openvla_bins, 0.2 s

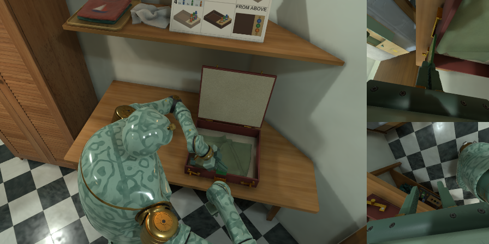R 165 394 1141, 15 59 79, -86 48 -19, 41. L 195 220 1215, 68 59 44, 22 -73 65, 3. Base. Camera 1184, 1 -66 -75

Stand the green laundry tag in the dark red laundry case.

128 128 128 128 128 128 94 128 132 134 128 128 128 10 128 128 128
